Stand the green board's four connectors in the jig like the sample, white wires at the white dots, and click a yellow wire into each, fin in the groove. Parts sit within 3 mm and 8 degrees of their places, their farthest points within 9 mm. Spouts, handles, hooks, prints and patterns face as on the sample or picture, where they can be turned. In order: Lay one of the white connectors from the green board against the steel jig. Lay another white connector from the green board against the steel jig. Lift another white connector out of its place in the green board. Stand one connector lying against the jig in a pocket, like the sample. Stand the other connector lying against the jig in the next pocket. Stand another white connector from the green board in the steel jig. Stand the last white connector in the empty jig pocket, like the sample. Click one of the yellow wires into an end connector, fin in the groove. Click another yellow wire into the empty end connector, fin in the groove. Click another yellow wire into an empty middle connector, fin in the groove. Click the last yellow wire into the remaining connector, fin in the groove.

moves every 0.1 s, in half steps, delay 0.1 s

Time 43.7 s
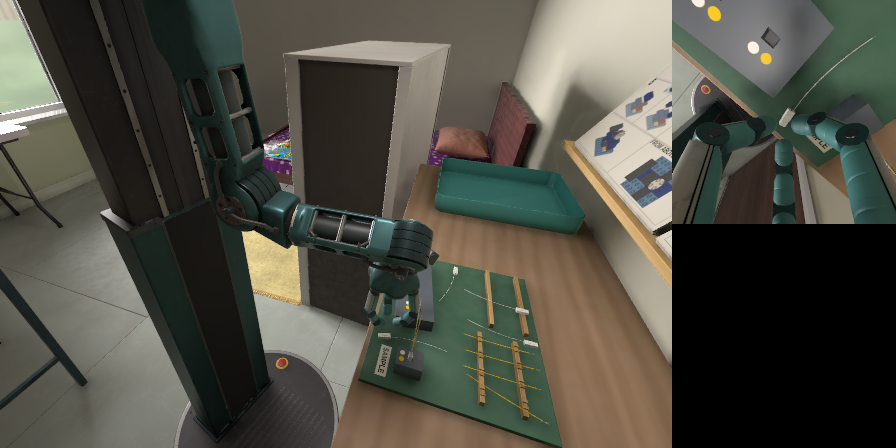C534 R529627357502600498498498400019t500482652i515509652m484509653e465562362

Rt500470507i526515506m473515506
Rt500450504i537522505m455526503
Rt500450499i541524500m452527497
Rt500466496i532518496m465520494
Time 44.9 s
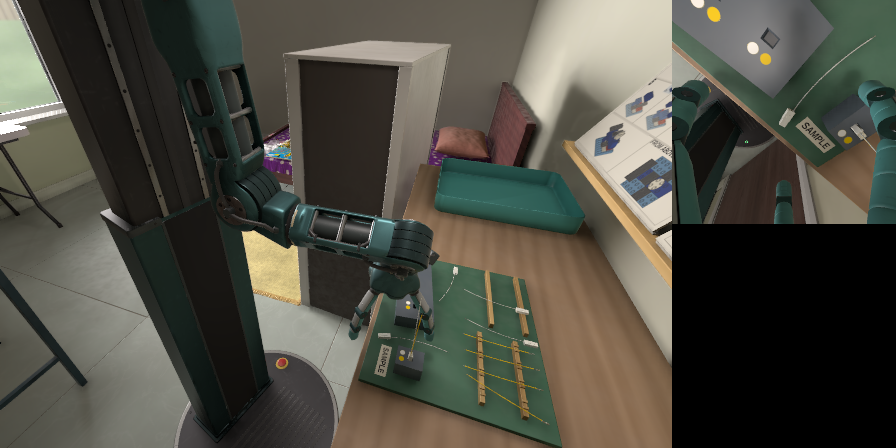C534 R529627357502600498498498400147t500419653i571541653m429541653e465562362

Rt500509499i491495499m509495499
Rt500505500i491495499m508495499
Rt500504500i491495499m509495499
Rt500505500i490494500m510494500
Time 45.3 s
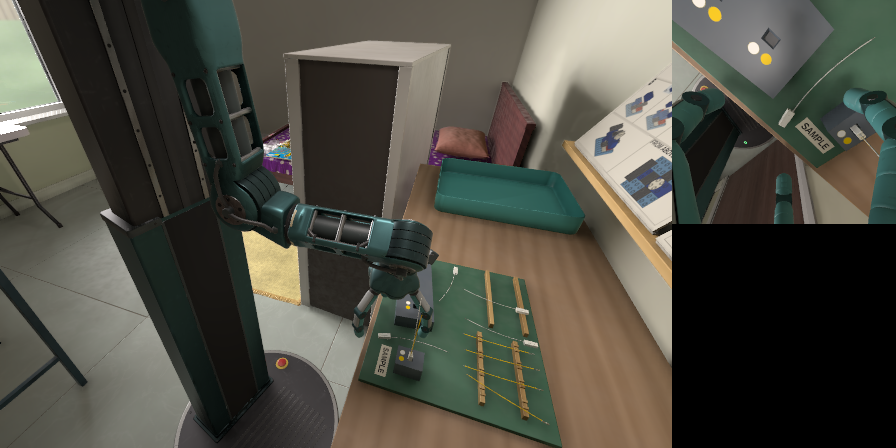C534 R529627357503600498498498400120t500431652i559534652m441534653e465562362

R500502500t500506500i489494500m511494500
Rt500507500i489493500m511494500
Rt500508500i489494500m511494500
R500500498t500508500i489494499m511494500
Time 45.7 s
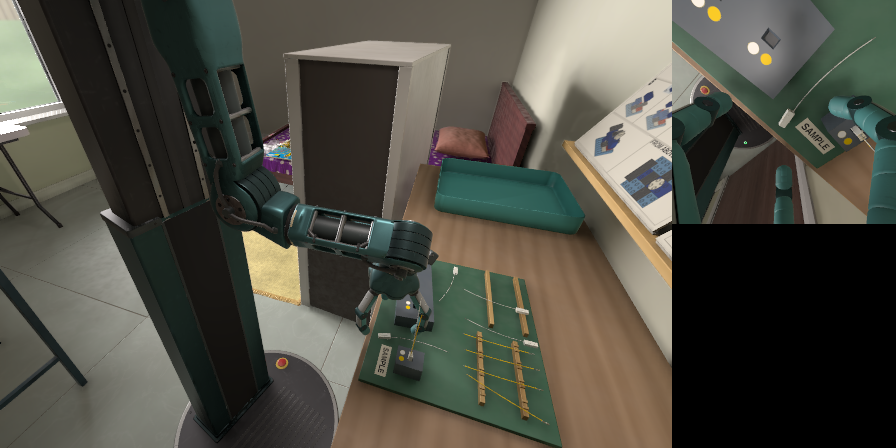C534 R529628357503600498498498400096t500439652i547527652m453527652e465562362

R500502498t500508500i489494494m511494495
Rt500508500i490494490m510494490
R500502500t500509500i489494486m511494486
R498502500t500512495i490494489m510494488
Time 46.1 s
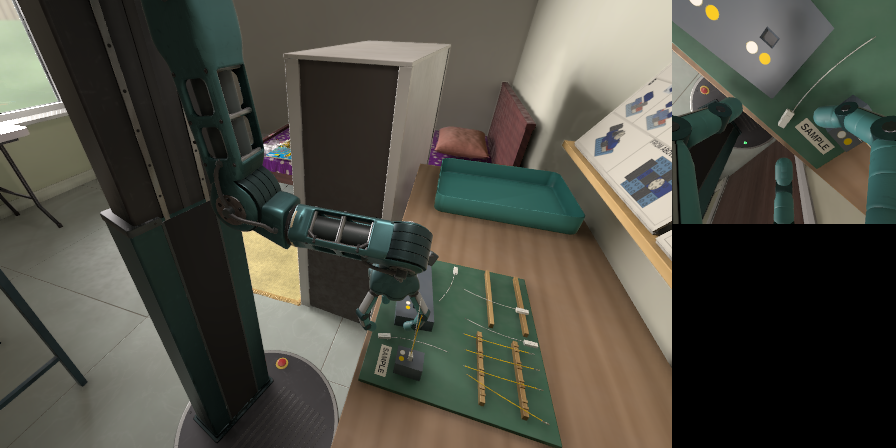C534 R529628357503600498498498400072t500447652i534520647m465520648e465562362

R498502500t500512492i490494494m509495493
R500502498t500511488i491495498m509495497
R500504498t500512488i495497499m505497499
Rt500511492i495497500m504497500
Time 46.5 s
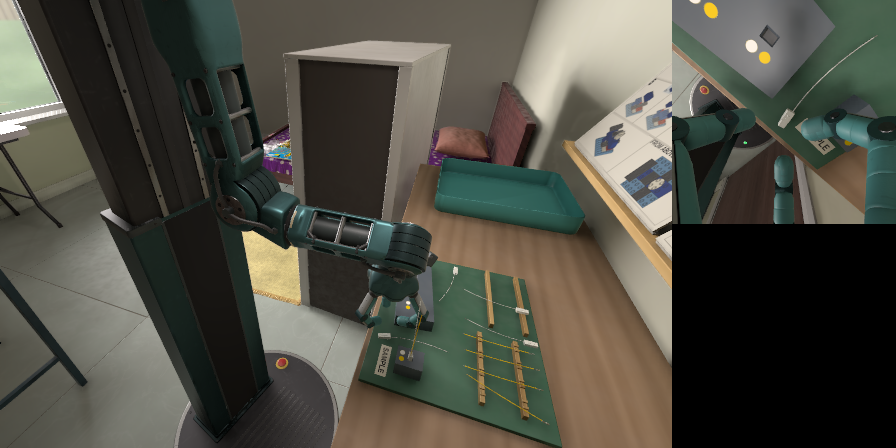C534 R529629357503600498498498400041t500464643i521512637m478513636e465562362

R500504500t500508496m503498500
R500504498t500506499i498499500
R500504498t500505500
R498504498t500505500
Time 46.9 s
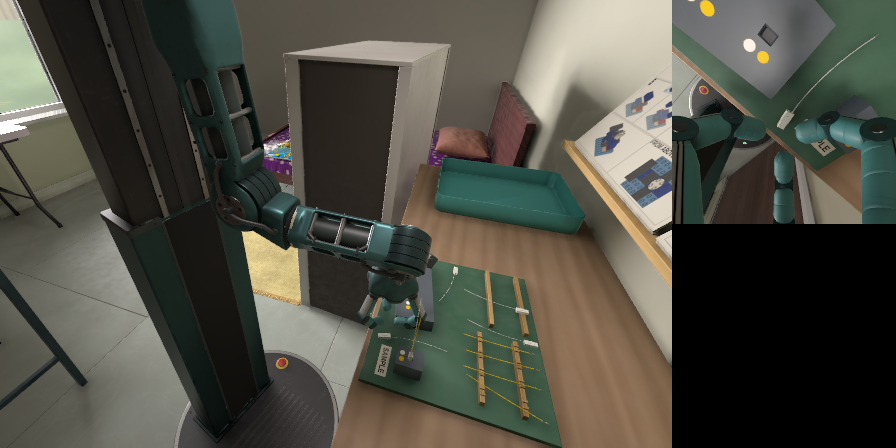C534 R529629357503600498498498400030t500473637i518510637m481511636e465562362

R498504498t500503499i498499499m501499499
R500506498t500504498i495497497m505497497
R500506498t500501499i499499499m501499499
R500506498t500503499i497498498m504498498
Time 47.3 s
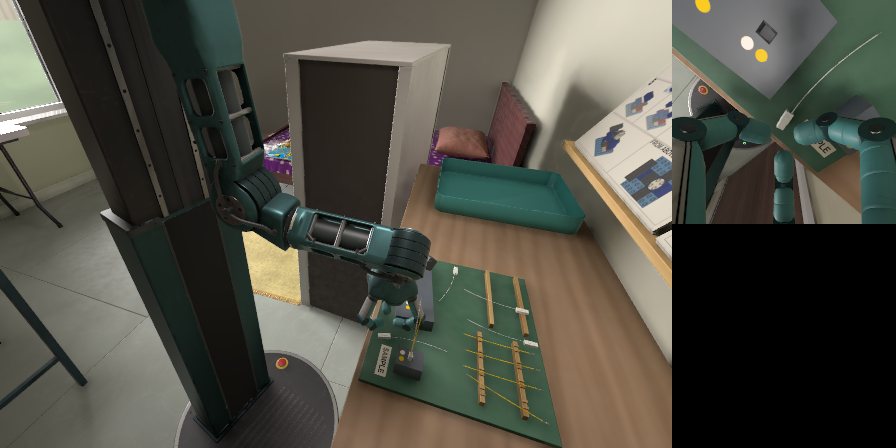C534 R529631356503600498498498400022t500479635i516509635m484509635e465562362

R498506498t500500501i503502502m498501502
R498506498
R498506498
R500508498
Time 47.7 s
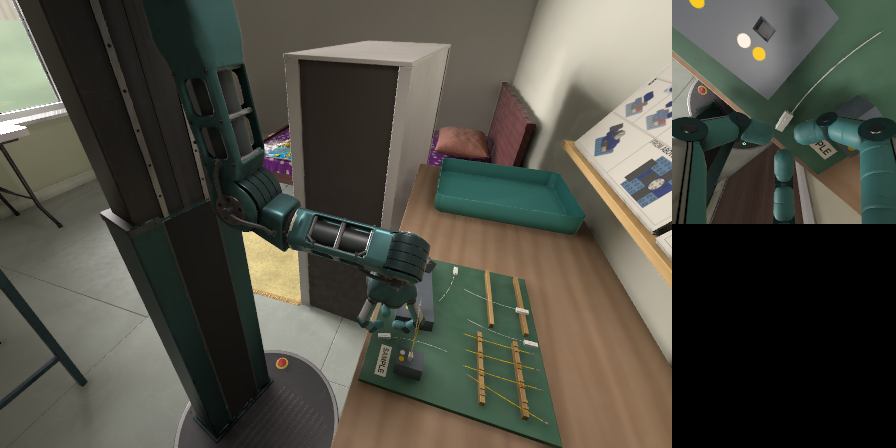C534 R529632356503600498498498400023t500480636i517510636m483510636e465562361

R500508498
R500508498
R498508496
R498508496
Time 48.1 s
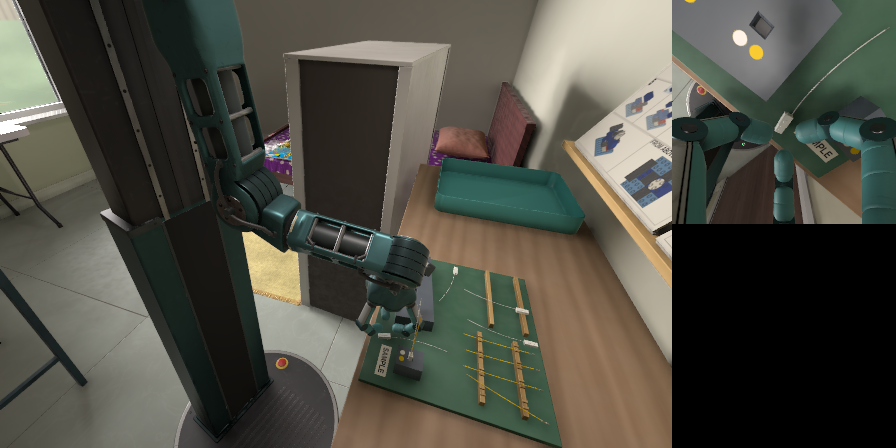C534 R529634355503600498498498400024t500480636i518510637m483510636e466562361

R500508498
R500506498
hold
R500500500
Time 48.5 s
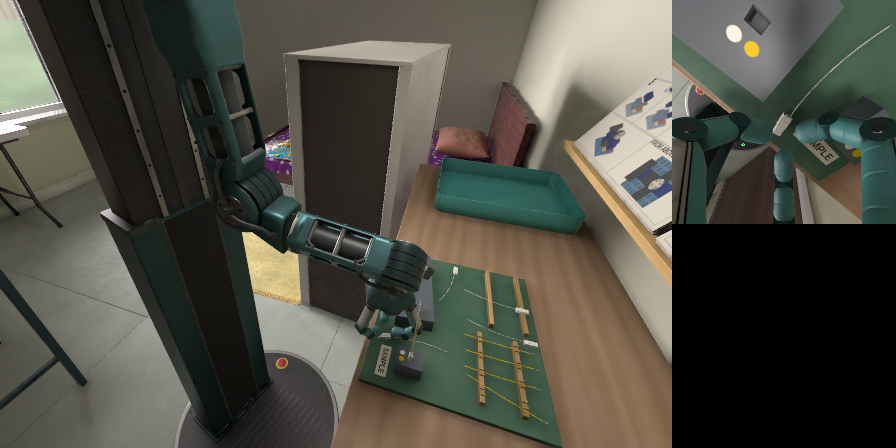C534 R528635355503600498498498400024t500480636i518510637m483510636e466562361

hold
R500502500
R500518498
R500532496498502502500
R500530496
R500520498
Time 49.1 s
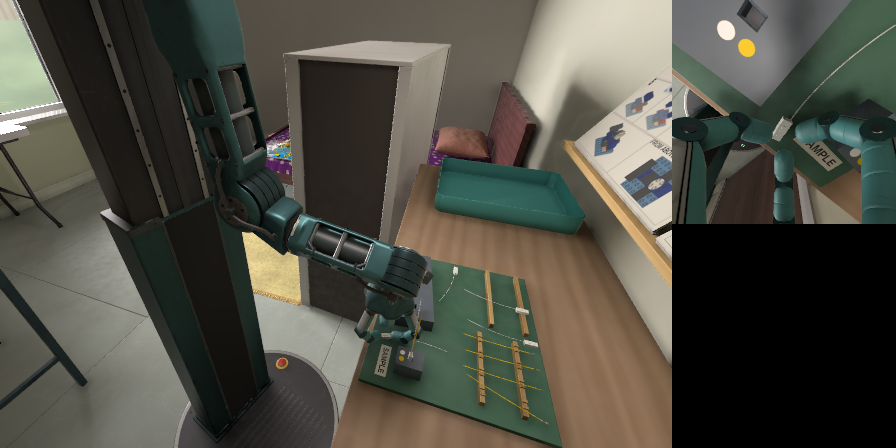C534 R528638355503600498498498400024t500480636i518510637m483510636e467562361

R500510500
hold
hold
Rt500503500i498499500m502499500
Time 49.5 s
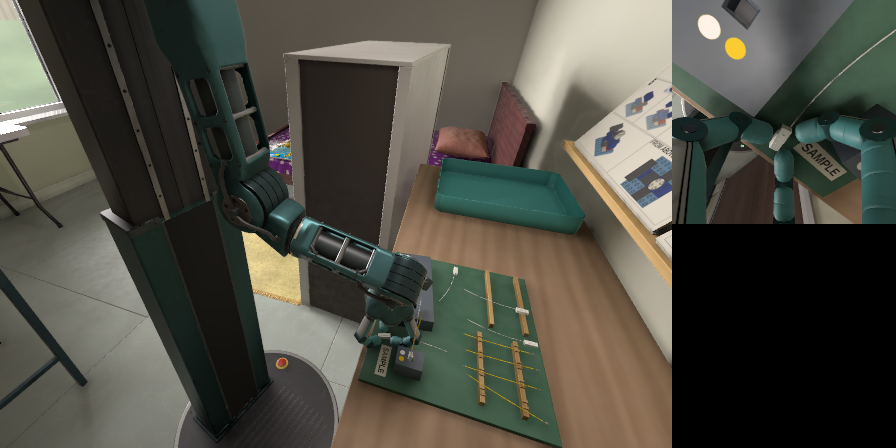C534 R528642354502600497497497400024t500480636i518510637m483510636e468561360

Rt500505500i496497500m504498500
hold
Rt500504500i496497500m504498500
Rt500499500i498499500m504497500
Rt500500499i498499498m502499498
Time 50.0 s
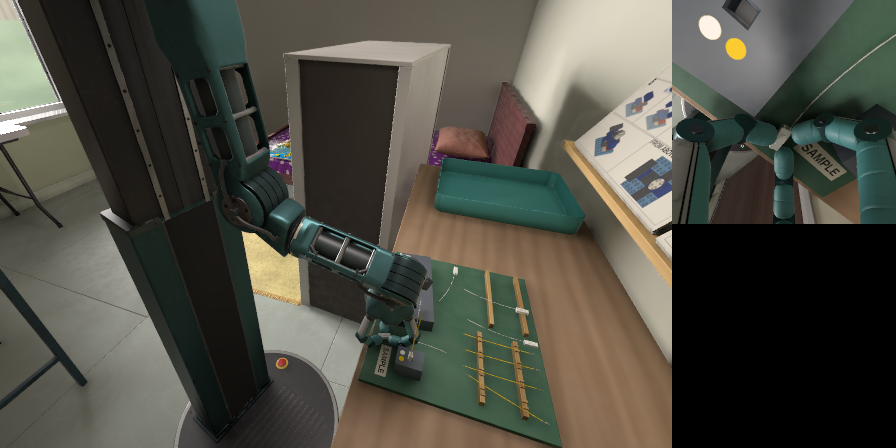C534 R528642354502600497498497400017t500484636i515509637m486508637e468562360

Rt500502498i496497497m503498497
hold
R500502500t500504498m502499499
Rt500503499i498498499m500500501
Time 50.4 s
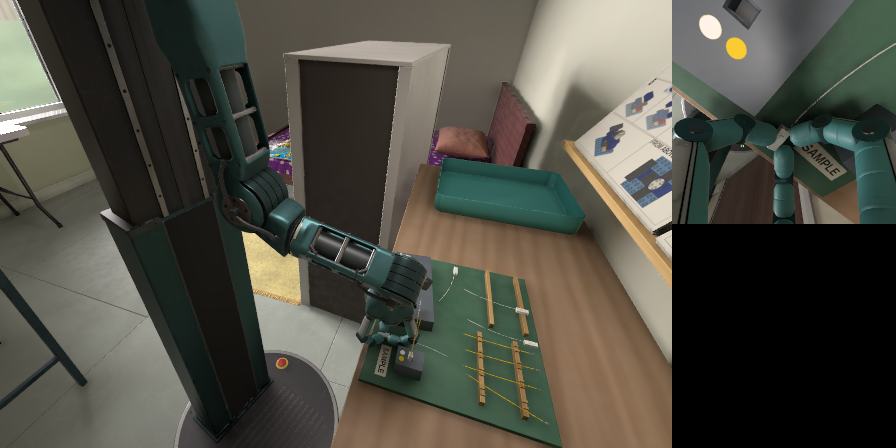C534 R528642354502600497498497400013t500484636i513508636m488507635e468562360

R500500500i498498499
Ri498498499
Ri498498499
Ri498498499m500499500
Ri498498499m500499500
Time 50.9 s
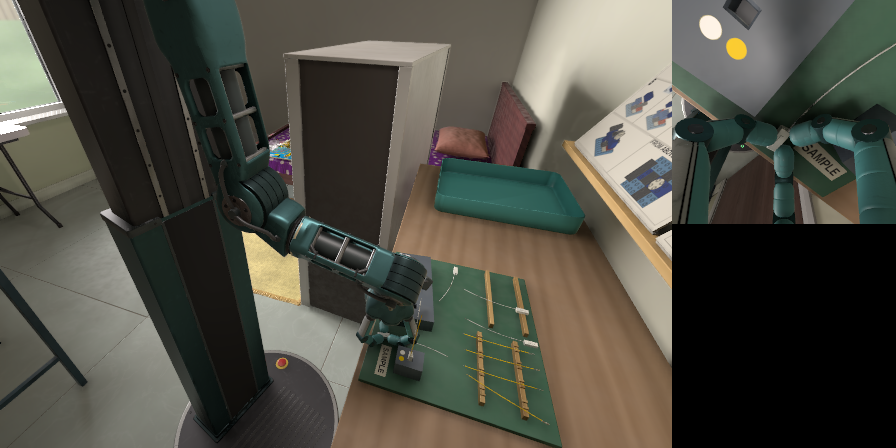C534 R528641354502600497497497400013t500484636i513508636m488507636e468561360

R500500500i499498499m500499500
Ri499498499m500499500
Ri499498499m500499500
Ri499497499m500499500
Ri499497499m500499500
Ri499497498m500499500
Ri499497498m499499500
Ri499497498m499499500
Ri499497498m499499500
Ri499497499m499499500
Ri499497499m500499500
R500502500t500503498i499497499m500499500
R500504500i499497499m500499500
R500506500i499497499m499499500
Ri498497499m500498500
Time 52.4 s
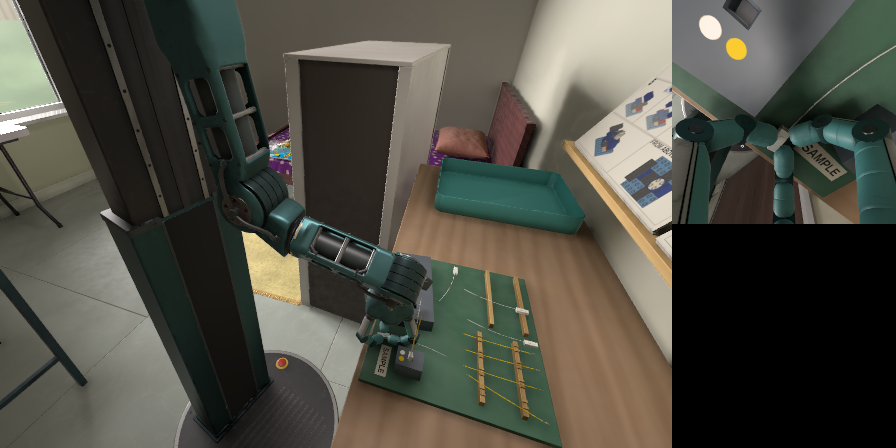C534 R528642354502600497498497400013t500484636i513508636m488507636e468561360

Ri498497499m501498500
Ri498497498m501497499
R500500500i498497498m501497499
R500496500i498497499m501497499
R500490500i499497499m500498499
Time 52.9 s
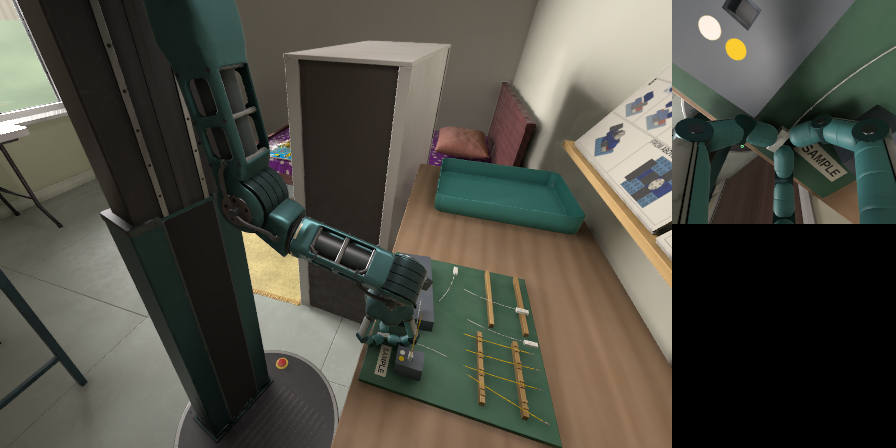C534 R528642354502600497497497400013t500484636i513507636m488507636e468561360

R498486500i499498500m499498500
R498490500i499498499m499498500
Ri499498499m500498500
Ri499498499m500498500
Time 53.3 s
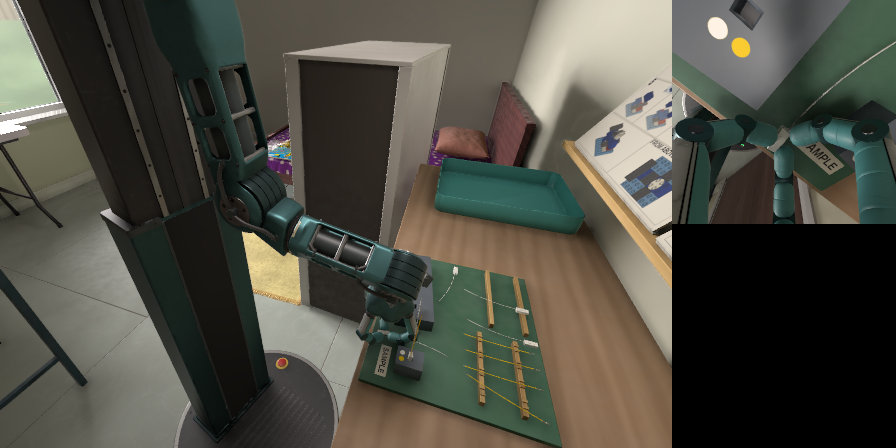C534 R528640354502600497498497400013t500484636i513508636m488507636e467562361

Ri499498499m500498500
Ri499498499m500498499
Ri499498499m500498499
R500486502i499498499m500498499
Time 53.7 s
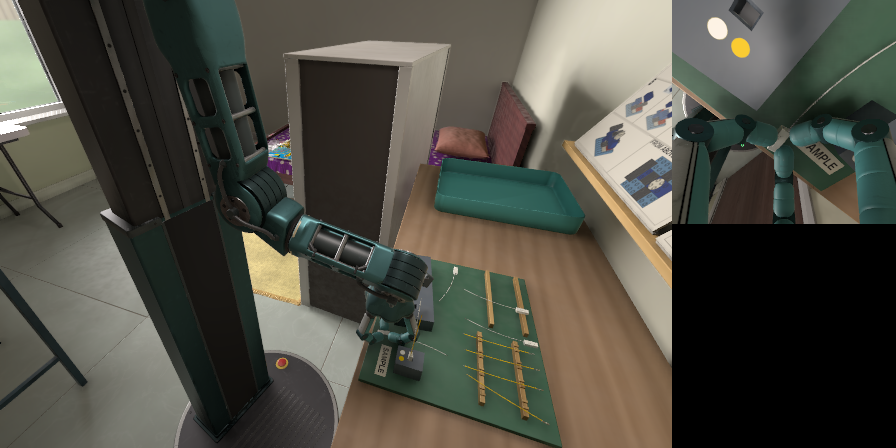C534 R528640354502600497498497400013t500484636i513508636m488507636e467562361

R502464504i499498499m500498500
R511456511500488500500i499498499m500498500
R523462523500470500500i499498499m500498499
R536474532500454500500i499497499m500498499
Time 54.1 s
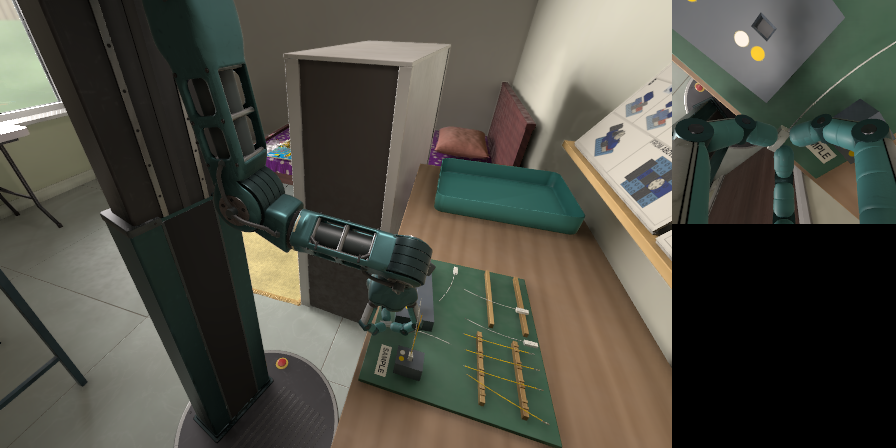C534 R530633356503600497504497400013t500484636i513508636m488507636e467562361

R542488538502442500500i499497499m500498499
R542496538500436498500i499497499m500498499
R536496532498438492500i498497498m501497498
R530496528495438486500i498497498m501497498
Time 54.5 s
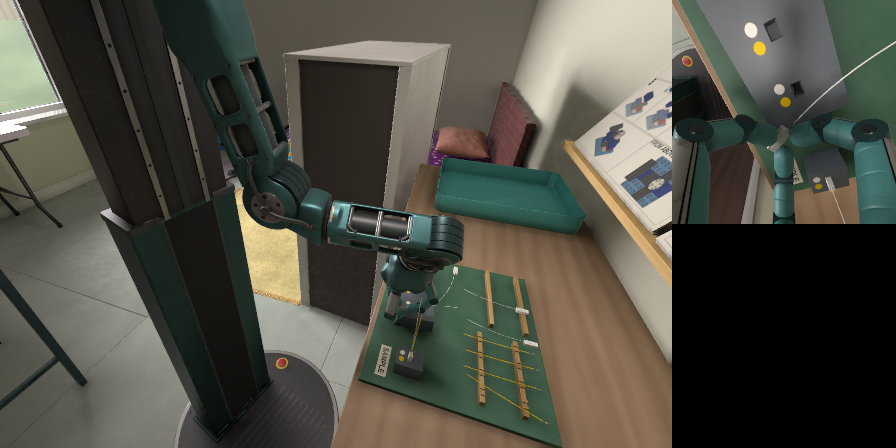C534 R539630364505600498546496411013t500484636i513508636m488507636e478560360

R525498525495438482500i498497498m501497499
R523498521495440480500i498497498m501497499
R523498521497440480500i498497498m501497499
R521498519495438482500i498497498m500497499
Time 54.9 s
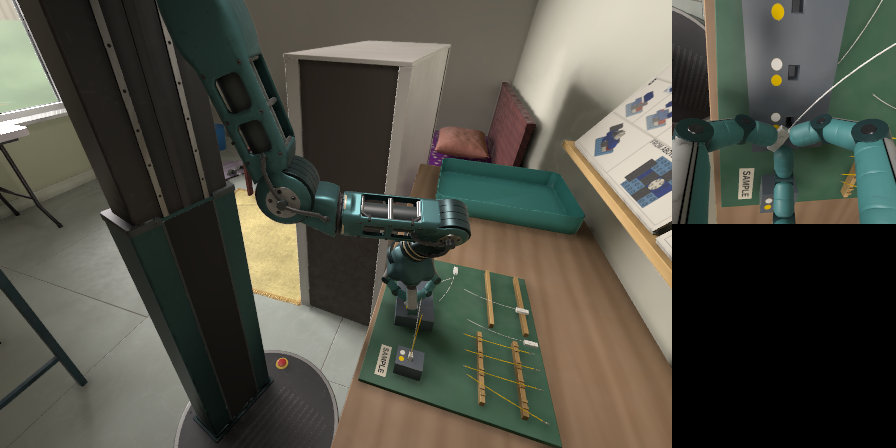C534 R544629369519598500579485441013t500484636i513507636m488507636e483558363

R519498517489438489500i498497498m500497499
R519498517487438491500i498496498m500497499
R517498515488438493500i498497498m500497499
R513498513486438493500i498497498m500497499
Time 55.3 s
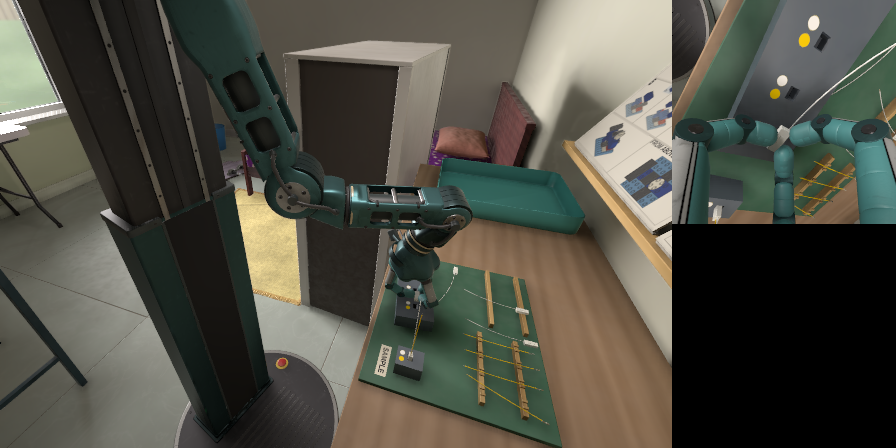C534 R549629373527596504595474485013t500484636i513507636m488507636e485558365

R511498513486438495500i498497498m500497499
R509498512488438501500i498497498m500497499
R506500508489440511500i498497498m500497499
R504500506489440519500i498497498m500497499
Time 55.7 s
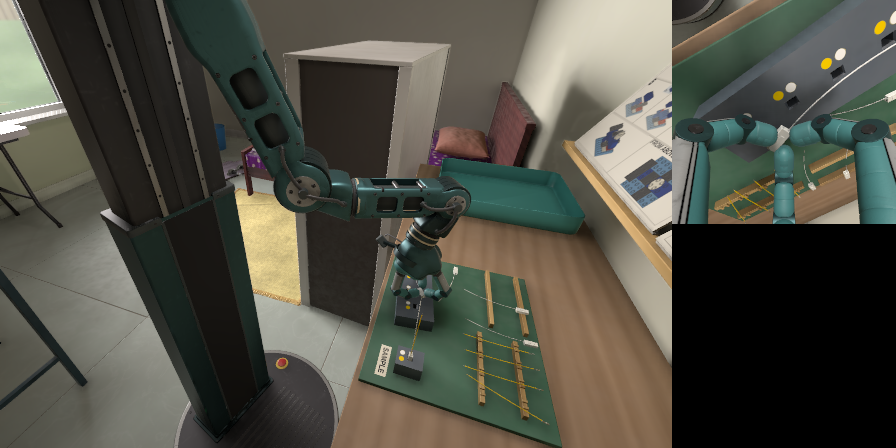C534 R551629375525597507591474532013t500484636i513507636m488507636e487557368

R504500506489440523500i498497498m500497499
R502500506489440523500i498497498m500497499
R500500506489440521500i498497498m500497499
R498502504491440515500i498497498m500497499
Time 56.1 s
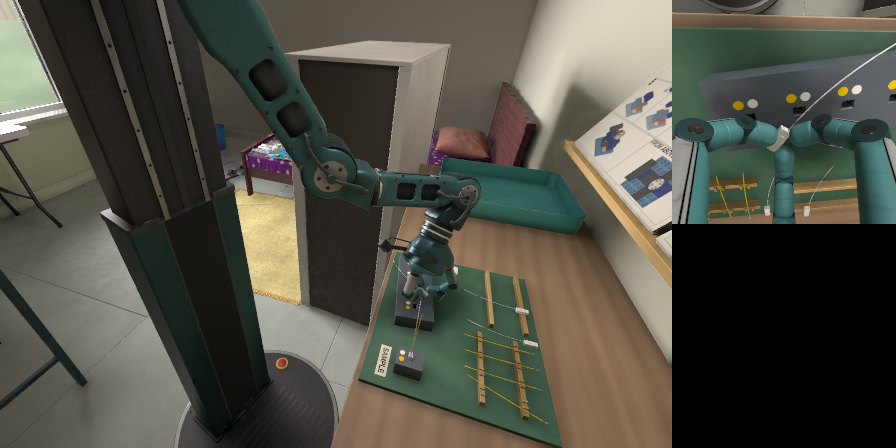C534 R551629377506600506570491571013t500484636i513507636m488507636e497552372

R496502502494438506500i498497498m500497499
R492504500498436502500i498497498m500497499
R490504501500436500500i498497498m500497499
R492506500500436500500i498497498m500497499
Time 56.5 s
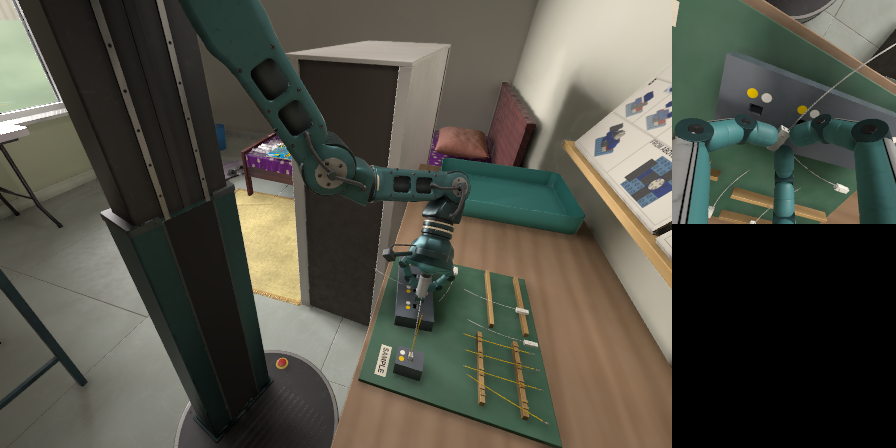C534 R550630377498600504530497595013t500484636i513507636m488507636e496552375

R492510500500438498500i498497498m500497499
R494514500500454498500i498497498m500497499
R496520500500478500500i498497498m500497499
R500518500i499497498m500498499
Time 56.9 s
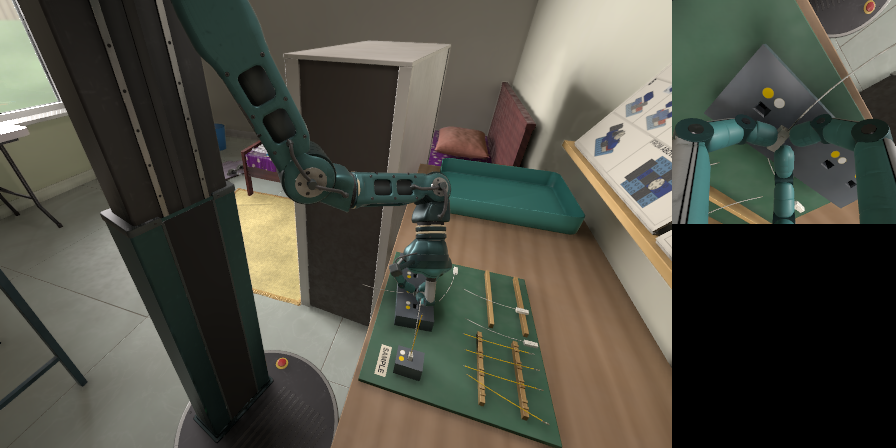C534 R549632377498600503492497600013t500484636i513507636m488507636e488556374

R500510500i499498499m499498500
Rt500502499i499498499m499498500
Ri499498500m500498500
Rt500503498i499497499m500498499
Rt500502499i499499499
Rt500501500i500500499m500500499
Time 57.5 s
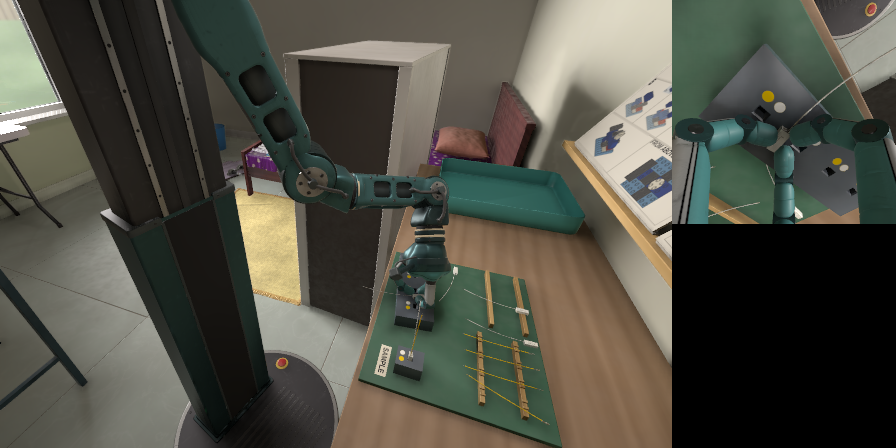C534 R548634377497600503492497600013t500484636i513508636m488507636e488556374

Rt500499500i501501500m499501500
Rt500498500i502501500m498501500
Rt500497500m497502501
Rt500497500i503502500
Rt500496500m497502500
Rt500496500
hold
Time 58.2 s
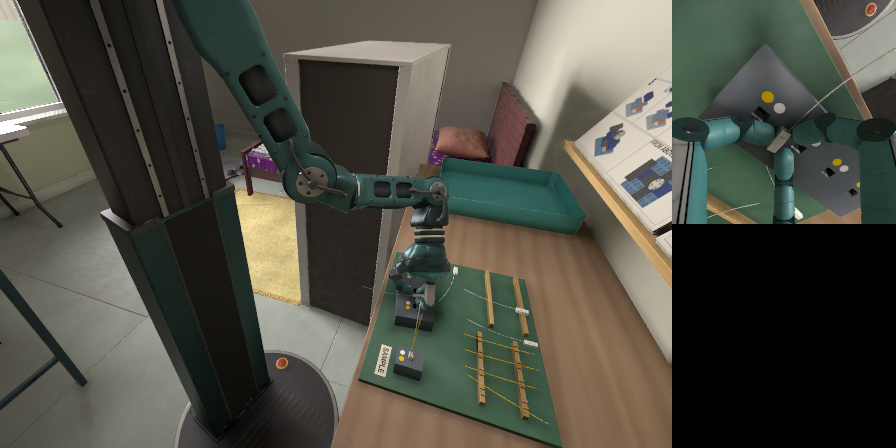C534 R548634377497600503492497600021t500481635i516509635m485509636e488556374

Rt500498500
hold
hold
Rt500501500
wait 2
Rm499500500
R502496502t500500501i501501501
R506476506500496500500m499501501
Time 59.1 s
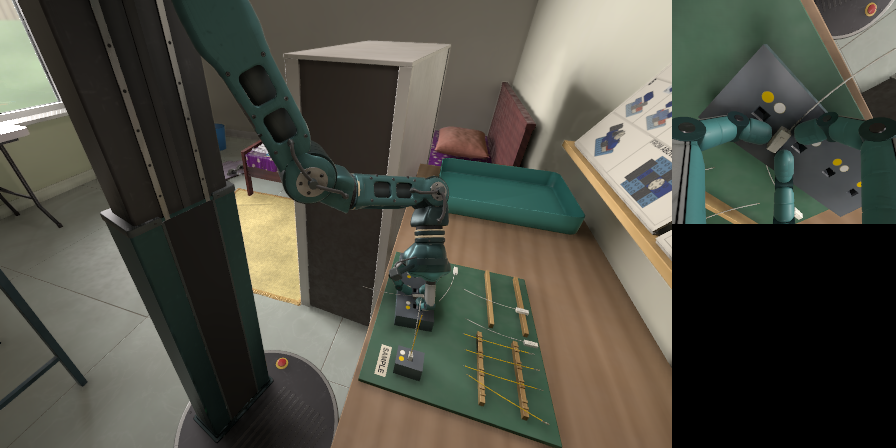C534 R548634377497600503492497600024t500479635i517510636m483510636e488556374

R513456511500490500500
R525462525500474498500
R540478536500460498500
R549488543500452498500
